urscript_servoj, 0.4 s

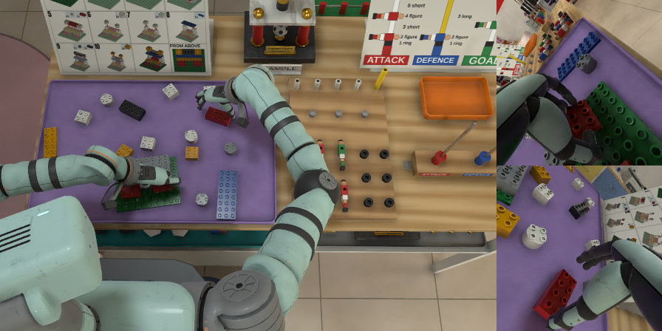R joints 55 39 -46 68 107 -70 -27, 574 -152 855, 0 1 -100, 35 94 1, 76, tips 13 -5 104, 20 84 105, 5 84 105. L joints 53 36 -69 108 70 -56 11, 376 -21 829, 6 -4 -100, -14 99 -5, 27, tips 14 -13 90, 13 -68 91, 5 -37 52. Torso joints 271. Base. Camera 19 -237 1949, 35 0 -94, 1 -100 0
servoj([0.9650, 0.6874, -0.8007, 1.1883, 1.8601, -1.2234, -0.4793]) # right
rq_move(15) # right
set_thumb([0.013, -0.005, 0.104]) # right
set_index([0.020, 0.084, 0.105]) # right
set_middle([0.005, 0.084, 0.105]) # right
servoj([0.9180, 0.6343, -1.2079, 1.8855, 1.2227, -0.9745, 0.1867]) # left
rq_move(171) # left
set_thumb([0.014, -0.013, 0.090]) # left
set_index([0.013, -0.068, 0.091]) # left
set_middle([0.005, -0.037, 0.052]) # left
set_torso([0.271])
set_base([0.000, 0.000, 0.0000])

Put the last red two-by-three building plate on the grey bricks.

servoj([0.8570, 0.6552, -1.1855, 1.8877, 1.1979, -0.8699, 0.1084]) # left
rq_move(218) # left
set_thumb([0.014, -0.018, 0.090]) # left
set_index([0.013, -0.062, 0.090]) # left
set_base([0.000, 0.000, -0.0002])
